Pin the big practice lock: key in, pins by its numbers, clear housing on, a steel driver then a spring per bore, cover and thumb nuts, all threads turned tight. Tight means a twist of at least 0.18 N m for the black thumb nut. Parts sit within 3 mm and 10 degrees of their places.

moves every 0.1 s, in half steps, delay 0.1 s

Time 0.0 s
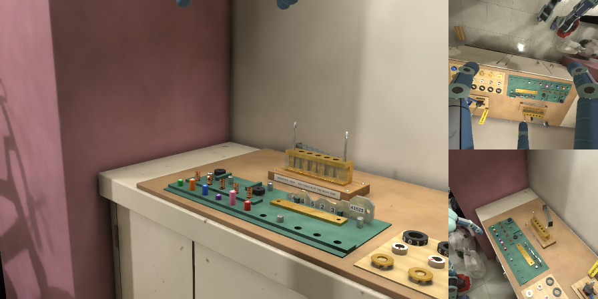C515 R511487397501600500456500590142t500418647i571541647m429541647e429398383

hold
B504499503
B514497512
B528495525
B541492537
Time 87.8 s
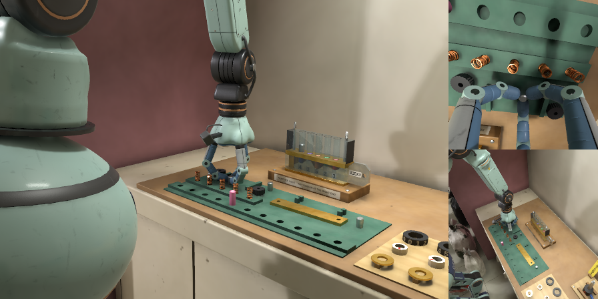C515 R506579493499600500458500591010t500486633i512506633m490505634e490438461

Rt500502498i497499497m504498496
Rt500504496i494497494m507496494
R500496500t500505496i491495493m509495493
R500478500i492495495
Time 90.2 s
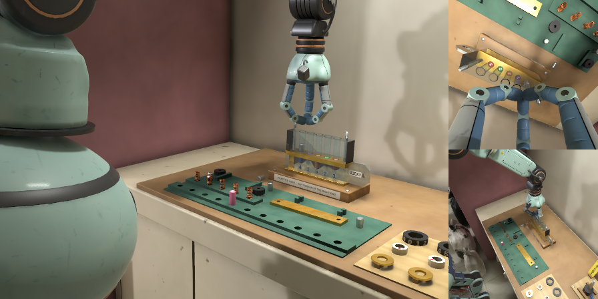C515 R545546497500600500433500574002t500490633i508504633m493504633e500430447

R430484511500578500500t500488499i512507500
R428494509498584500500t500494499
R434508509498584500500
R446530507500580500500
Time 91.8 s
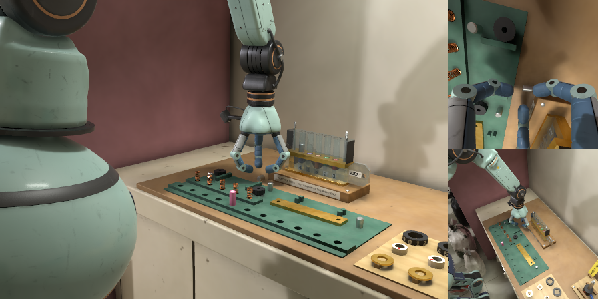C515 R522575500500600500588500547033t500475632i521512633m479512632e495440459

R500516498502494502500
R500520498
R500520500500496500500
R500518500
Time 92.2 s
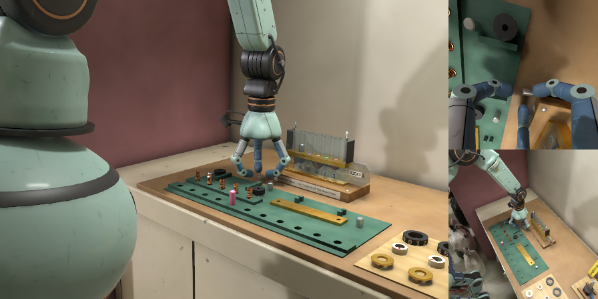C515 R522578499499600500586500550033t500475632i521512633m479512632e496443460

R500516500
R500510500
R500508500
hold
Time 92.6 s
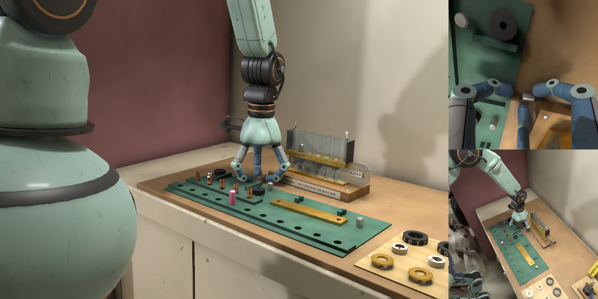C515 R522581499499600500586500551033t500476632i521512633m479512632e497445461

R500504500
hold
Rt500500502
Rt500505501i496498500m504497500
hold
Ri496498500m504497500
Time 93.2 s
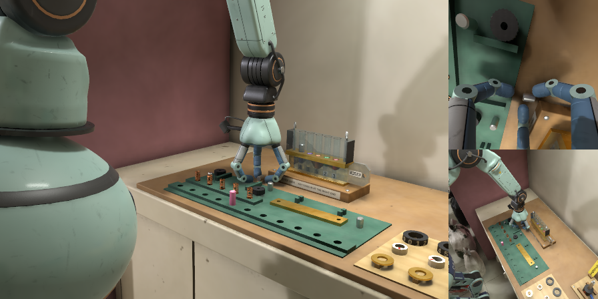C515 R522581499499600500586501551027t500479632i519511633m481511633e497445461

Rt500503501i496497500m504498500
Ri496497500m504498500
Rt500503501i496497500m504498500
Rt500504500i495498500m504498500
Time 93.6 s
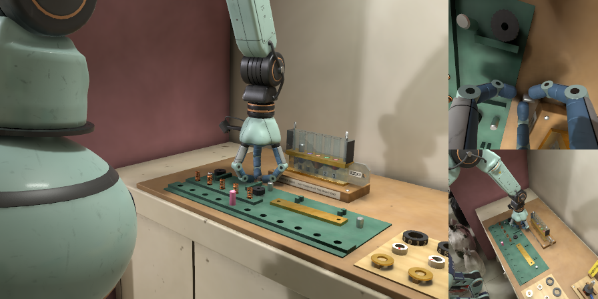C515 R522580499499600500586501551019t500481632i514508633m486508633e497445461

Ri495498500m504498500
Rt500504500i499500500m501500500
Rt500504501
Rt500504501m500501500
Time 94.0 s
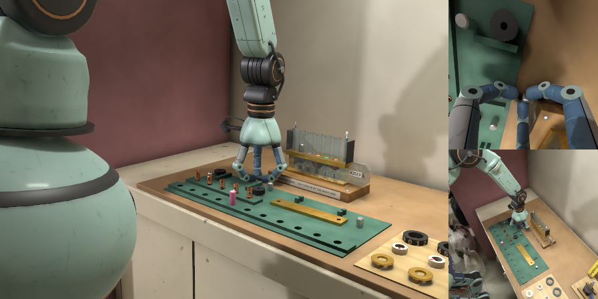C515 R522581499499600500586501551013t500485632i513507633m487507633e497445461

Rt500504501
Rt500504501
Rt500504501
Rt500505500
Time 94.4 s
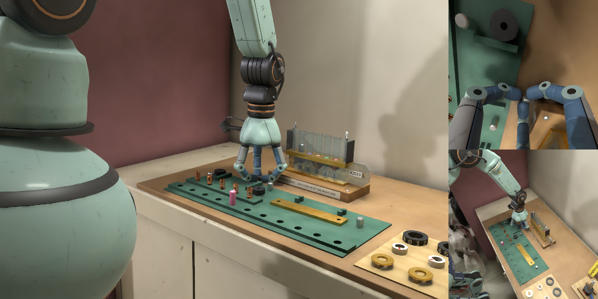C515 R522581499499600500586500551010t500490633i513507633m487508633e497445461

Rt500505500
Rt500500499i498500499m502499499
Rt500501498i495498497m505497497
Rt500502498i493496496m507496496
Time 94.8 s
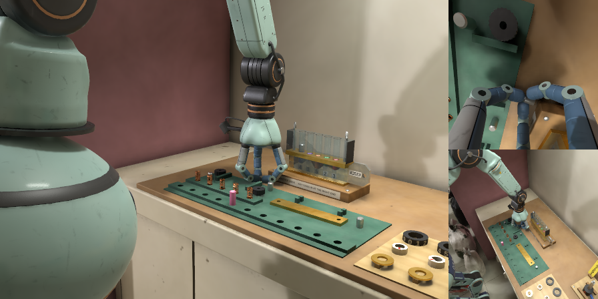C515 R522581499499600500586500551008t500493632i512507632m487507633e497445461

Rt500503498i494497496m506497496
Ri495498497m505498497
hold
hold
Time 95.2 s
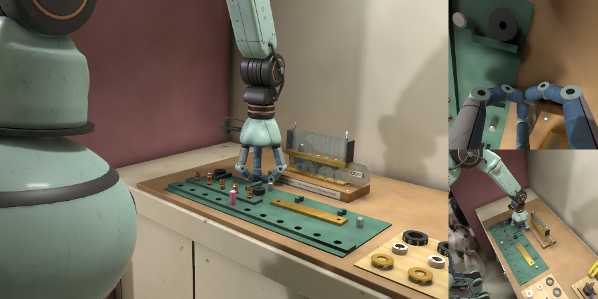C515 R522581499499600500586500551006t500494631i511506632m488506632e497445461

R500492500
R500484500
R500478500
R500474500t500501499
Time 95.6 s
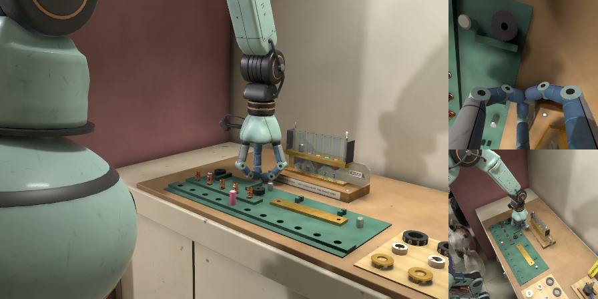C515 R522578499499600500586500551006t500494631i511506632m488506632e496443460

R500468500
R500468500
R500480500
hold
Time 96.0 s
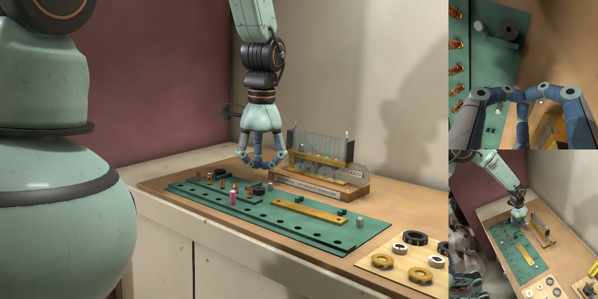C515 R522572499499600500586500551006t500494631i511506632m488506632e495439458

R500500500
hold
R496498498498498500500
R474490486490486502500
R452482473482474504500
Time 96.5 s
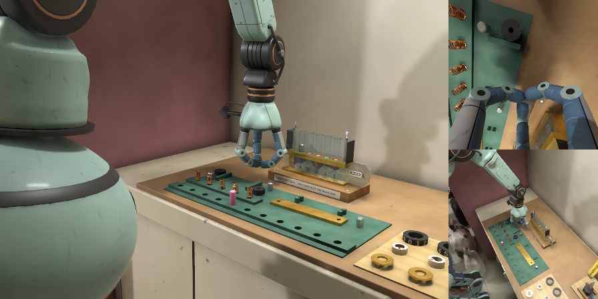C515 R520571498499600497584502555006t500494631i511506632m488506632e494438458

R441484463476466506500m506499497
R435488457470460506500
R437490451468456505500
R441492447466454505500
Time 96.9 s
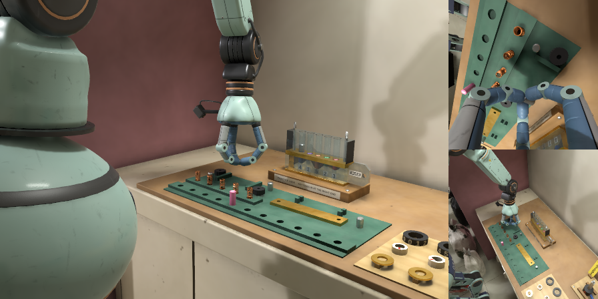C515 R506568488500597477564518574006t500494631i511506632m488506632e487435461

R449494445466454503500
R455494443464452503500
R461496445464452501500
R469496451466450499500i495499498
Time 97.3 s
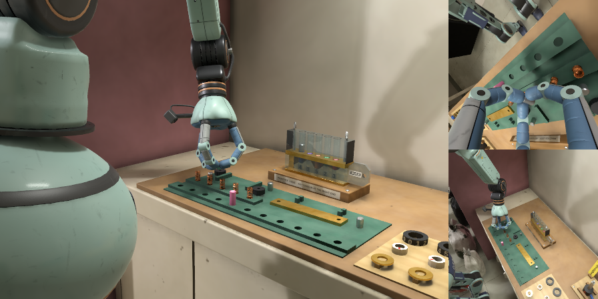C515 R497567475511588454535540585006t500494631i511506632m488506632e479435465

R477496456466450497500
R483498460466450497500
R489500466466450495500i495499497
R492500474466448493500
